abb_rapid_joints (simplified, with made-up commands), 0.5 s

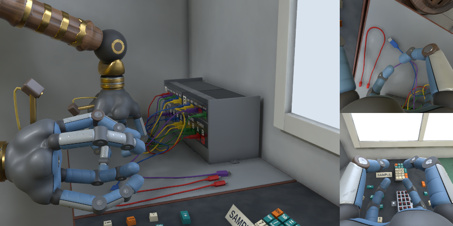R joints 79 89 -139 132 -58 -54 -97, 636 -303 1010, 96 26 -8, 13 -70 -70, 55, tips 0 -37 179, 37 0 179, 0 37 179, -37 0 178. L joints -77 94 113 116 -84 -68 -41, 539 39 888, -1 0 -100, -100 1 1, 24, tips 0 22 163, 146 0 158, 0 -22 162, -146 0 158. Torso joints 336. Base. Camera 728 -830 1209, -5 97 -23, 100 5 -3
T_ROB_R: MoveAbsJ [79.0,89.3,-138.5,132.3,-58.2,-54.5,-96.9], v10, fine, tool0;
T_ROB_R: g_MoveTo 54.8;
T_ROB_R: Set_thumb [0.0,-37.1,179.0];
T_ROB_R: Set_index [37.1,0.3,178.5];
T_ROB_R: Set_middle [-0.3,37.2,178.6];
T_ROB_R: Set_ring [-37.1,0.4,178.5];
T_ROB_L: MoveAbsJ [-76.7,94.2,112.7,116.4,-83.9,-67.7,-40.6], v10, fine, tool0;
T_ROB_L: g_MoveTo 23.6;
T_ROB_L: Set_thumb [0.0,21.6,162.9];
T_ROB_L: Set_index [145.8,-0.2,157.7];
T_ROB_L: Set_middle [0.0,-21.6,162.4];
T_ROB_L: Set_ring [-145.8,-0.1,157.5];
Set_torso [335.7];
Set_base [0.0,0.0,0.0];

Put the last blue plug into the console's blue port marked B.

T_ROB_R: g_MoveTo 54.7;
T_ROB_R: Set_thumb [0.0,-37.2,179.0];
T_ROB_R: Set_middle [-0.3,37.3,178.6];
T_ROB_R: Set_ring [-37.2,0.4,178.5];
T_ROB_L: MoveAbsJ [-77.5,90.2,116.0,113.4,-79.8,-65.7,-41.2], v100, fine, tool0;
T_ROB_L: g_MoveTo 24.0;
T_ROB_L: Set_thumb [0.0,21.8,163.0];
T_ROB_L: Set_index [146.1,-0.2,157.5];
T_ROB_L: Set_middle [0.0,-21.9,162.6];
T_ROB_L: Set_ring [-146.0,-0.1,157.4];
